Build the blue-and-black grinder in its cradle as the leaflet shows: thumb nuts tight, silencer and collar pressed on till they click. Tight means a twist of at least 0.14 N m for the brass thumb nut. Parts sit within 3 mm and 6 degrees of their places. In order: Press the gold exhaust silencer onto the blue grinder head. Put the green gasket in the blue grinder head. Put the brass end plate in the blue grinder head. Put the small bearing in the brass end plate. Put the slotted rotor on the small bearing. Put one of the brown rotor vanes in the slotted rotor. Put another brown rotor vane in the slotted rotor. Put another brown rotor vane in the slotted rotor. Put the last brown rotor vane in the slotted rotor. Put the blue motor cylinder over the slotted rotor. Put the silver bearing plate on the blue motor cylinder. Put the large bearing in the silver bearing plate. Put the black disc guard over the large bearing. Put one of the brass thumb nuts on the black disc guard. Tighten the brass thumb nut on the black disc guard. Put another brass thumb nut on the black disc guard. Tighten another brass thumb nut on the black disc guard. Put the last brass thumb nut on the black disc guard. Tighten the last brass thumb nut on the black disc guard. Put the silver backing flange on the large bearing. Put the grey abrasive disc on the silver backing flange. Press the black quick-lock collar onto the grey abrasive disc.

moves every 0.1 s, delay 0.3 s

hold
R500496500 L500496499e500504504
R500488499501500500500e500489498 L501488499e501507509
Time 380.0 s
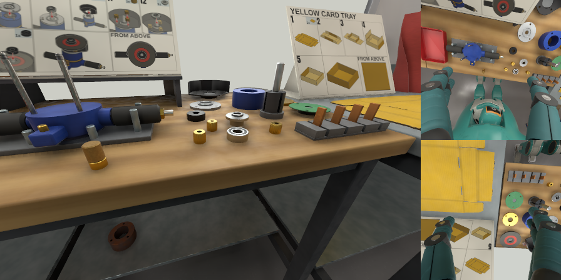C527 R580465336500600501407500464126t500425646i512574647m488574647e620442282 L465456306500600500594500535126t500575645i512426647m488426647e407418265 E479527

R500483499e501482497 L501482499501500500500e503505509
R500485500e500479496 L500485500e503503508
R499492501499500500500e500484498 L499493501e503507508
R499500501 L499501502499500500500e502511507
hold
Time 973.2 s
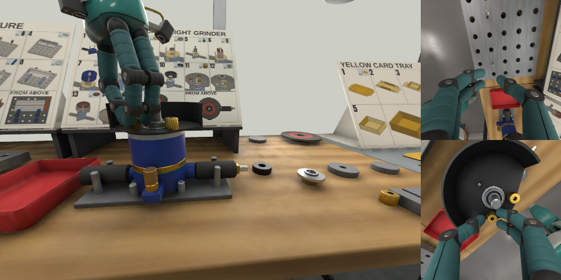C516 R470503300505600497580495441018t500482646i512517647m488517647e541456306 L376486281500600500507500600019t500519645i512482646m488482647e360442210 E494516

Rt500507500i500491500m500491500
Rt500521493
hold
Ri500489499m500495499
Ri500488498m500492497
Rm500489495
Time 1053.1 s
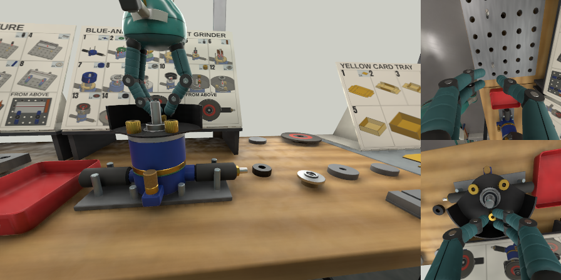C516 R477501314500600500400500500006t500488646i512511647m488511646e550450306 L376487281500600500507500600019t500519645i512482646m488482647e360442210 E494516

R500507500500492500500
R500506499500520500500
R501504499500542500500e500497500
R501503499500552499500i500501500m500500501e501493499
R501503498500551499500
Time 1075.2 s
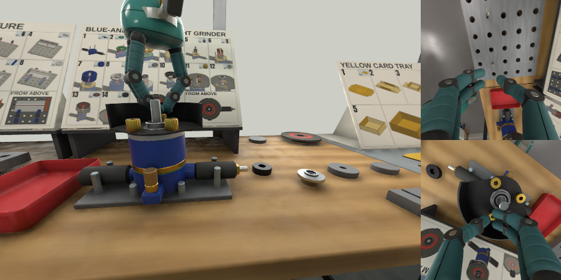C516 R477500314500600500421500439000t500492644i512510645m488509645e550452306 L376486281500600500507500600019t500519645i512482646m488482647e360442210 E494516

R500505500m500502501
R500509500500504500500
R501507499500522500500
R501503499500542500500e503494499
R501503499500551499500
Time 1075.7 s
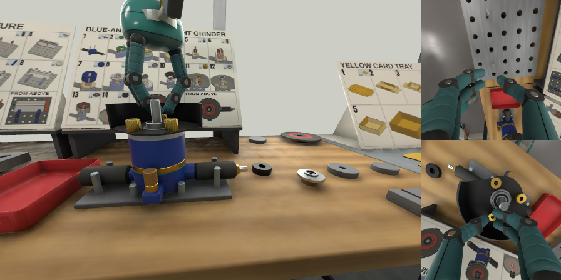C516 R477501314500600500420500440006t500488645i512511646m488511646e550452306 L376486281500600500507500600019t500519645i512482646m488482647e360442210 E494516

R500502498500550499500
R500499499500532500500i500501501
R501495500500508500500
R501495501500481500500t500501500
R500497502500459500500m500498499
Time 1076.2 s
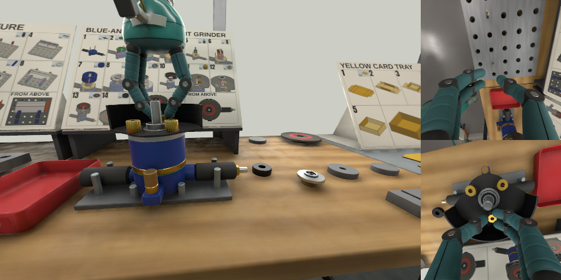C516 R476502314500600500400500510007t500487645i512511646m488512647e550451306 L376487281500600500507500600019t500519645i512482646m488482647e360442210 E494516

R500500502500449500500e499504501
R499501502500450500500m500499500
R500504501500469500500m500501500
R500507500500492500500
R500506499500520500500i500499499
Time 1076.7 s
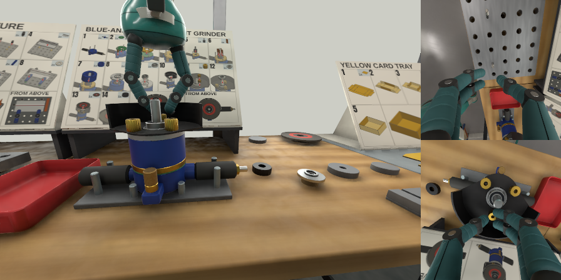C516 R477500314500600500411500455006t500488645i512512647m488511646e550451306 L376486281500600500507500600019t500519645i512482646m488482647e360442210 E494516

R501504498500542500500e502495499
R501503498500552500500m500500501
R500502499500551499500
R500499499499532499500
R500495500500509500500i500501501m500497500
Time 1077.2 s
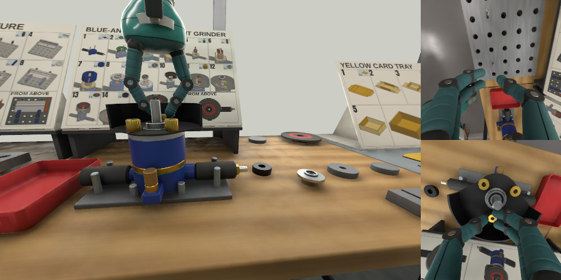C516 R477502314500600500403500476007t500487646i512510646m488512646e550452306 L376486281500600500507500600019t500519645i512482646m488482647e360442210 E494516

R500495501500481500500t500501500i500501501m500497499
R500497501500459500500e501500500
R500500502500449501500
R500501502500451500500
R500504501500469500500m500501500
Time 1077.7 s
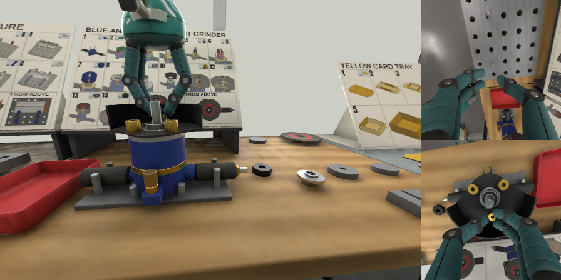C516 R477501314500600500400500491006t500488646i512511647m488511647e550451306 L376487281500600500507500600019t500519645i512482646m488482647e360442210 E494516

R500508500500492500500
R500506499500520500500
R501504499500542499500e502495499
R501503499500552499500
R500502498500551500500
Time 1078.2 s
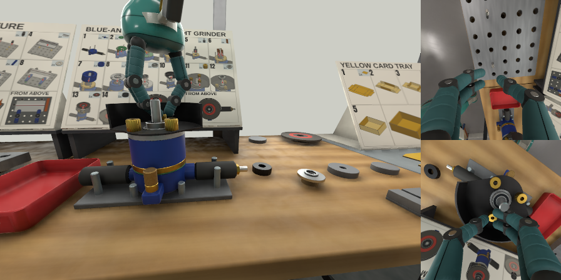C516 R477502314500600500417500444006t500488646i512511647m488511646e550453306 L376486281500600500507500600019t500519645i512482646m488482647e360442210 E494516

R500499499500533500500m500499500
R500495500500509500500t500501499
R500495501500481500500
R500498501500459500500
R500500502500449500500e499504501
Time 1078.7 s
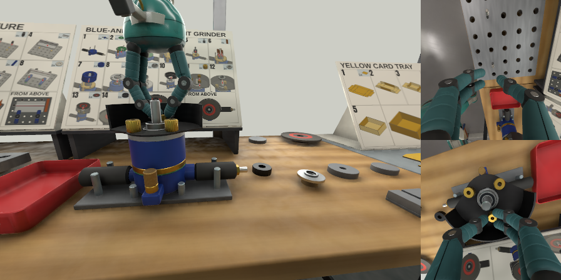C516 R477502314500600500401500513007t500487646i512511647m488512647e550451306 L376487281500600500507500600019t500519645i512482646m488482647e360442210 E494516

R500501502500450500500
R500504501500469500500
R500507500500492500500
R500506499500520500500
R501504499500542499500e501495499
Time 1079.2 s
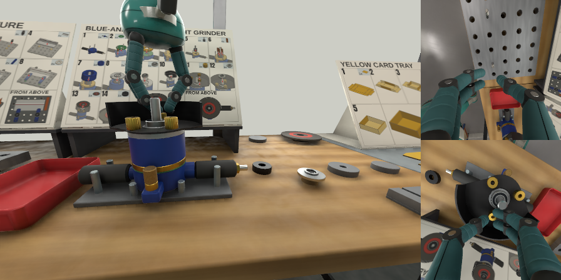C516 R477500315500600500415500447006t500488645i512511647m488511647e550452306 L376486281500600500507500600019t500519645i512482646m488482647e360442210 E494516

R501503499500552499500e500494499
R500502499500551500500t500500501
R500499499500533500500
R501495500500509500500
R501495501500481500500t500502500
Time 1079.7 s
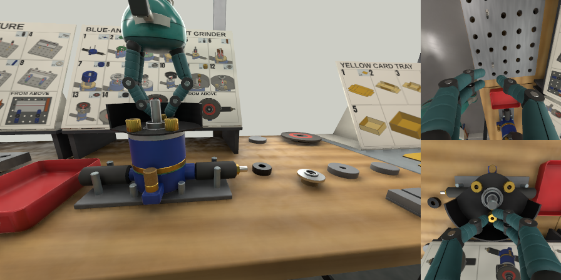C516 R477502314500600500400500495007t500487645i512511647m488512647e550452306 L376486281500600500507500600019t500519645i512482646m488482647e360442210 E494516

R500497501500458500500t500501500e500501500
R499500502500449500500
R500501502500451500500
R500505501499469500500
R500507500500492500500
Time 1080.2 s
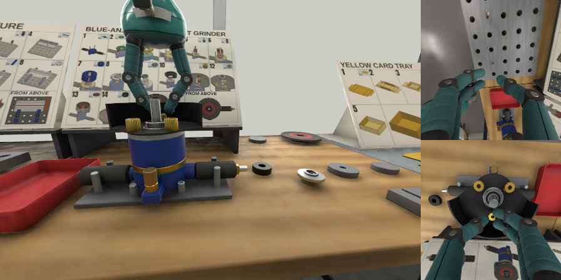C516 R477500314500600500402500482006t500488646i512511647m488511647e550451306 L376486281500600500507500600019t500519645i512482646m488482647e360442210 E494516

R500506499500520500500e500499500
R501504499500542499500t500500499e502494499
R500503498500552499500
R500502498500551500500
R500499499500533500500
